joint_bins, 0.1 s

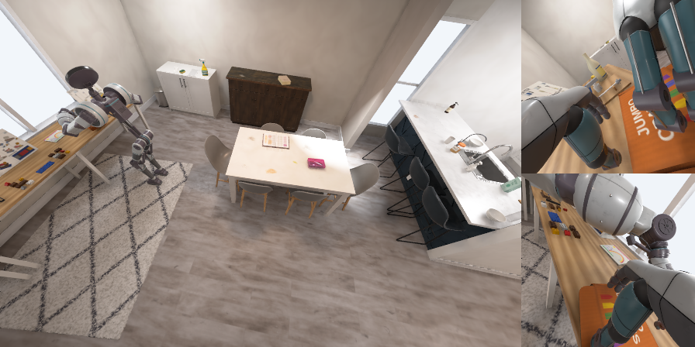R joints 47 49 -38 116 54 -58 8, 625 -149 90, -1 13 -99, 78 63 8, 100, tips 22 -2 153, 30 118 155, 5 119 154. L joints 77 5 -59 56 87 -63 -67, 781 -208 50, 4 -19 -98, 13 97 -18, 70, tips 21 -13 154, 30 -103 155, 6 -103 155. Torso joints 485. Base. Camera -1712 1361 1660, 4 -61 -79, -98 -17 8

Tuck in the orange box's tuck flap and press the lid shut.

128 128 128 128 128 128 128 216 128 127 128 128 128 128 128 128 128 128 128 128 128 128 128 128 150 128 128 128 128 128 128 128 128 128 128 128 128 128
